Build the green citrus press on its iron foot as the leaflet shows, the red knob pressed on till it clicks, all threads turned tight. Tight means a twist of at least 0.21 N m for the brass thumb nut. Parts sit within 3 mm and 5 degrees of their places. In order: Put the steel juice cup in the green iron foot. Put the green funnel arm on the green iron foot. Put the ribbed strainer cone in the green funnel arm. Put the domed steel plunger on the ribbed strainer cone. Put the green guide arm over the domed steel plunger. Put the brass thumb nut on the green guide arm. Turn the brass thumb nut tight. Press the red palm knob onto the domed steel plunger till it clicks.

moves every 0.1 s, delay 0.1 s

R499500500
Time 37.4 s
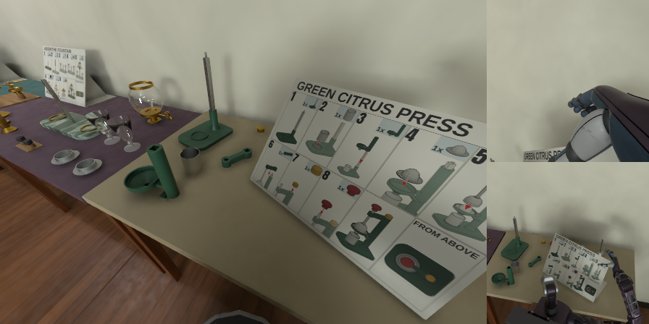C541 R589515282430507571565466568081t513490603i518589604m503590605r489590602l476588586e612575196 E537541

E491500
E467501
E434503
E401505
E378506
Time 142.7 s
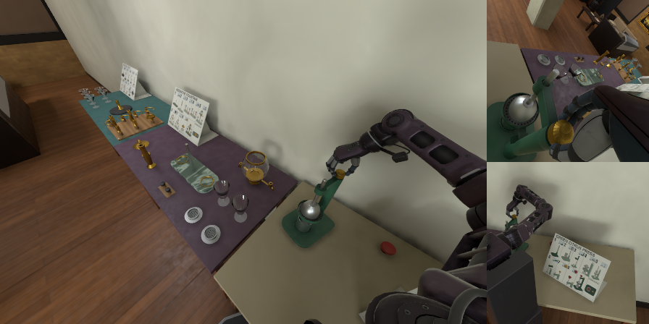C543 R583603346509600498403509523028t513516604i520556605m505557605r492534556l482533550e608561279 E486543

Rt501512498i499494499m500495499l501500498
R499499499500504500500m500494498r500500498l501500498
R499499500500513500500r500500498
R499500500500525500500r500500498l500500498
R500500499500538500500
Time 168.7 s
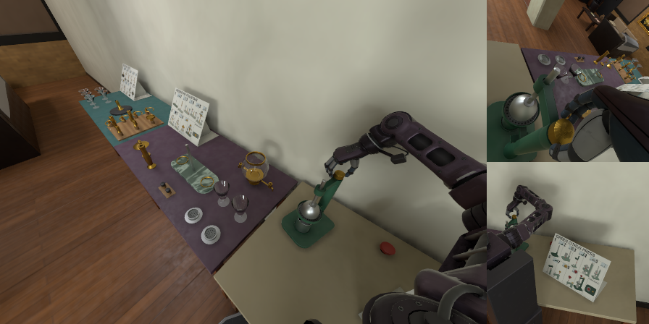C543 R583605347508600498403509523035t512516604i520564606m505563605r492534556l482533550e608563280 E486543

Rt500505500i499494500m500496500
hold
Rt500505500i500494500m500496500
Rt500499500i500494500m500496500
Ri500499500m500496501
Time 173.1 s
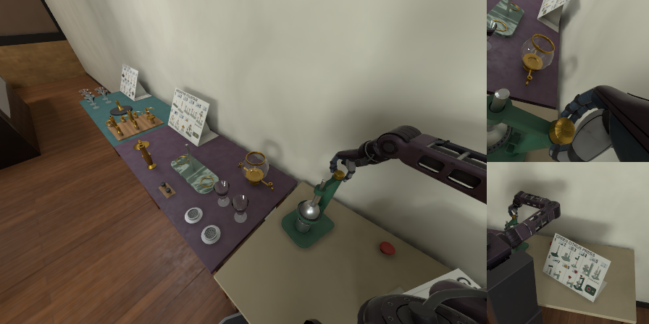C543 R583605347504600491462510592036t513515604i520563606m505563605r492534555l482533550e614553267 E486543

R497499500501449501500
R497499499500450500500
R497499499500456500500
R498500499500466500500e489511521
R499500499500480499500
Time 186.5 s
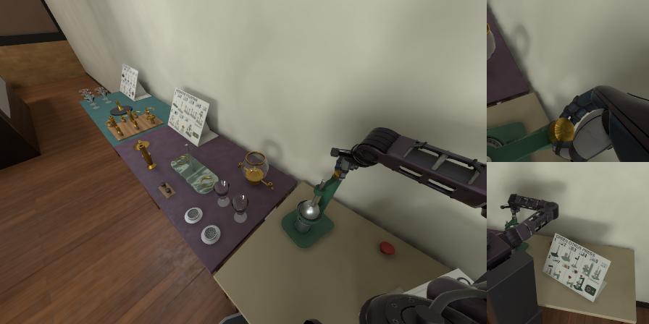C543 R583605347496600492539508592023t511521604i520557605m505556605r491534548l482534543e612556270 E486543

hold
hold
Rt504515496i499492498m500494498r500501500
Rt502506499i499497499m500497499
Rt500499500i500501500m500501500r500499500
Rt500497500i500503500m500503500r500499500
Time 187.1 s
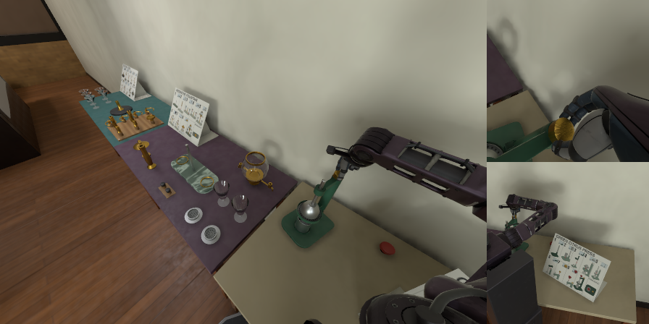C543 R583605346496600493546508588025t512520604i520558605m505556605r492536547l482535543e612558272 E486543

Rt500496500i500505500m500505500
Rt501496500i500505500m500506500r500500503l500499501
R499500500i500503500r500499503l500498505
Rt501499500r500499506l500499503
R499500500500499500500
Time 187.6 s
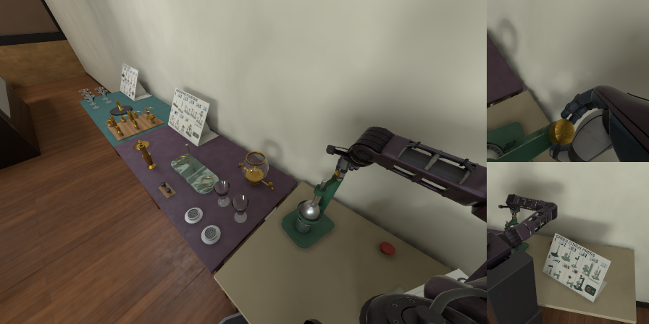C543 R583605347496600493546508588036t512515604i520563605m505563605r492534550l482533545e612558272 E486543

R499500500500492500500m501500500l500500501
R499500499499482500500r500500502
R498499499499468500500
R498499499500457501500l501500501
R498499500500450501500l501500501
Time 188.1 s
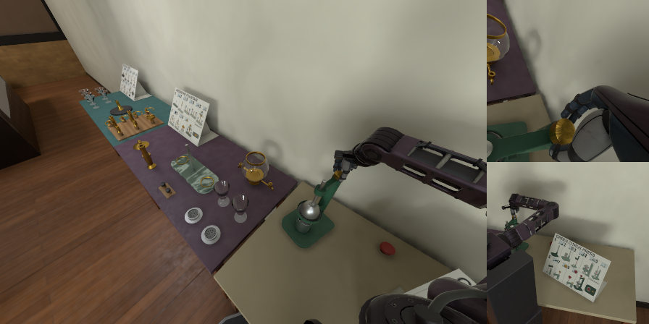C543 R583606347499600490515510598036t512515604i520563605m506563605r492533555l481533547e613556269 E486543

R498499500501449500500l500500501
R498499501501449500500l500500501
R498500501501449500500l500500501
R498500500500448500500l500500501
R497499499500449500500l500500501
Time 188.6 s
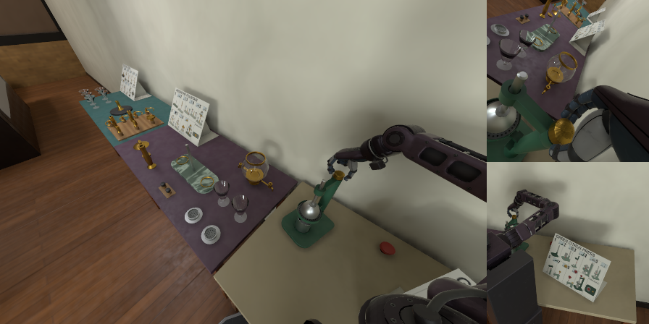C543 R583606347506600494432509573036t512515604i520563605m506563605r492533555l482533549e613556269 E486543

R497499499500456500500e488517525
R498500499500467500500
R498500499500481500500
Rl501500501
hold
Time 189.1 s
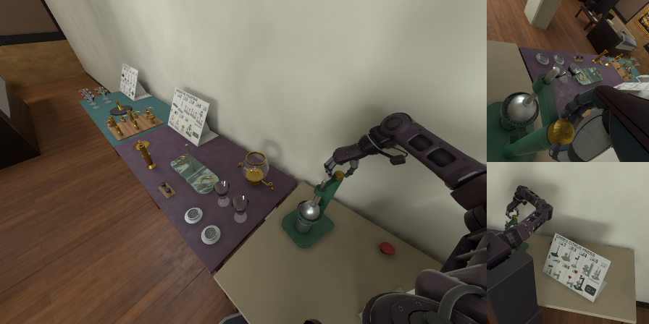C543 R583606347508600498403508523036t512515604i520563605m506563605r492533555l482533549e608563279 E486543

R500499499500500499500
hold
hold
Rt500505500i500495500m500495500
hold
Rt500505500i500495500m500495500
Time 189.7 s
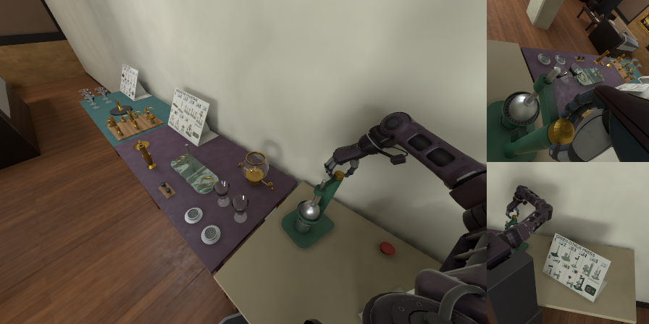C543 R583606347509600498403509523034t512516604i520562605m506562605r492533555l482533550e608563279 E486543

Rt500499500i500495500m500495500
Ri500499500m500495500
Rt500503500i499499500m500499500
Rt501512498i499496499m499498499r500501499l500500499
Rt502519496i499492498m499495498r500500497l500500498
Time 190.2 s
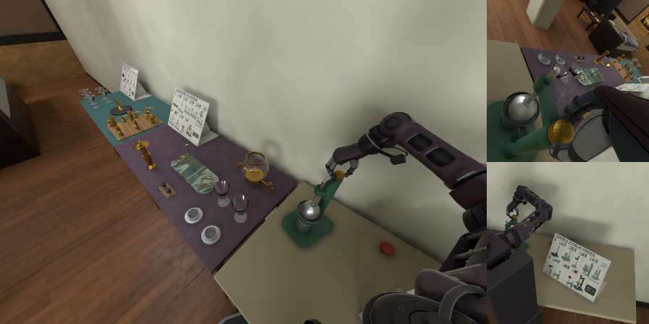C543 R583605347509600498403509523028t512517605i520558606m506556606r492533555l482533550e608563279 E486543

R499500499500504500500
R498500500500513500500t501517496i499491498m500492497l500500498
R499500500500525500500i499491498r500500498l500500498
R499500500500538500500t502518495r500500498
R500499500500546500500t502516496i499492498m500493498r500500498l501500498
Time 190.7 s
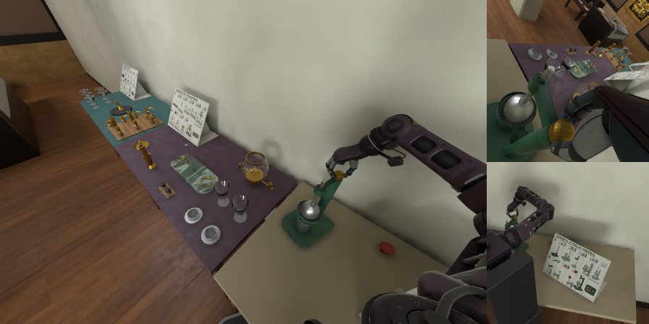C543 R583606347508600496409509540025t512519605i520557605m505556605r492533552l482533547e610561276 E486543

R500499500500550500500t503515496i498493498r500500498
R500500500500551500500t503517496i498492498r500500498l500501498
R500500499500551500500t504519495i498491498m499491497r500501498l500500498
R500500499500552500500l500500498
R500500499500552500500i499490497l500501499
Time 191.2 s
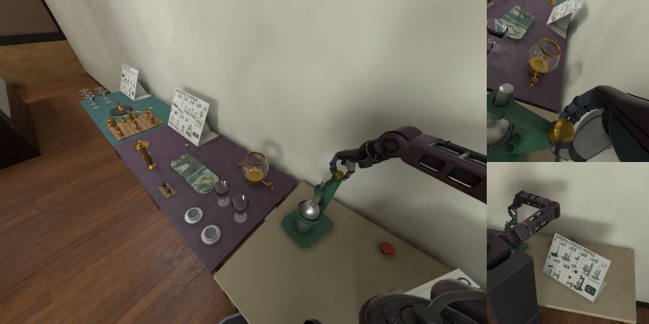C543 R583606347503600491471509595025t511520605i520557605m505557605r492533549l482534544e614554267 E486543

R500500499501548500500r499501499l500501499
R499500499501539500500
R499499499500527500500
R499499500499513500500
Rr500501499
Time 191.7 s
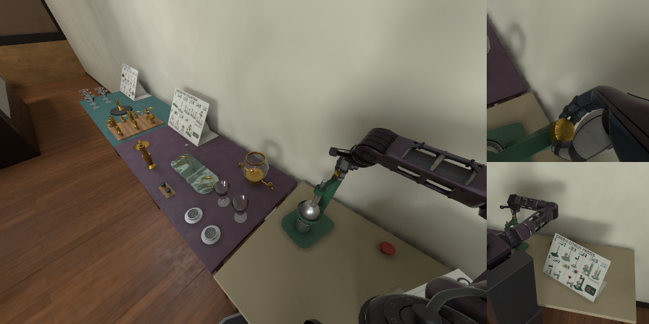C543 R583606346496600493542508590025t512520605i521557605m505557605r491535547l482535543e612557271 E486543

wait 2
Rt502512497i499494499m500494498
Rt500502500i500499500m500499500
Rt500498500i500502500m500502500
Rt500497500i500504500m500504500
Rt500495500i500506500m500506500r500500501l500500501
R499500499500501499500t501497500i499505500m500505500r500499503l501498502
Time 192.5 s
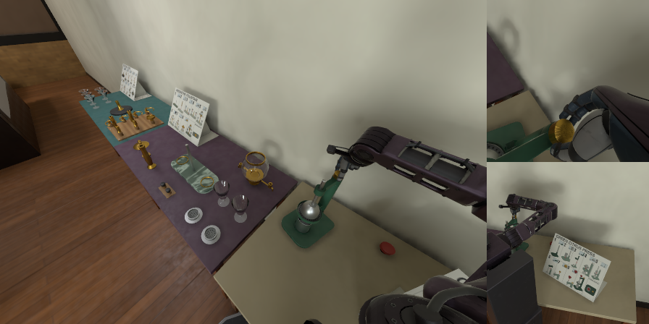C543 R583605347496600492545509589031t512517605i521560605m505560606r491536547l482535543e612558272 E486543

Rt501499500i499502500l500499504
R499500499500500500500r500499505l500499503
R499500500500496500500
R499499500500487500500t500501500m501500500r500500503l500500501
R498499500500475500500l500500501
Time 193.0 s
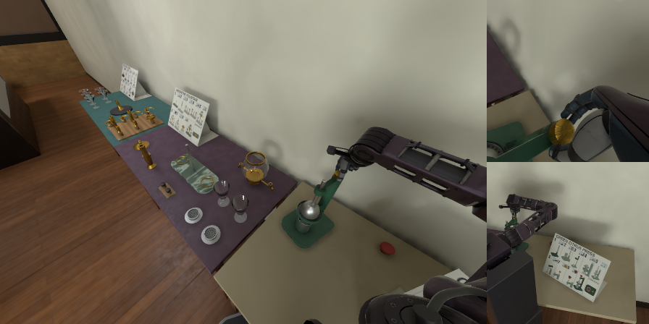C543 R583606347496600492542509590036t512515605i520563606m505564606r492534553l482533547e612558271 E486543

R498500499500462500500r500500502
R498500499500453500500l501500501
R498499500500450500500l501500501
R498499501500449500500r500500501l500500501
R498500500500449501500l500500501
